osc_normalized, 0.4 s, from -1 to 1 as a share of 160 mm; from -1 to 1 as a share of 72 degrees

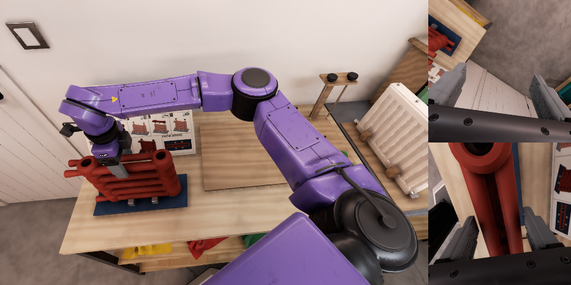R 506 7 218, 0 0 -100, 90 -44 0, 67. L 469 372 460, 0 0 -100, 0 100 0, 94. Base. Head -33 52. Camera 113 -41 695, 52 -34 -78, -54 -84 0

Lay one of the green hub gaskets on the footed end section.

[-0.036, -0.116, 0.415, -0.005, 0.004, -0.061, -0.42, 0.000, 0.000, 0.000, 0.000, 0.000, 0.000, -1.00, 0.000, 0.000, 0.000, 0.000, 0.000]
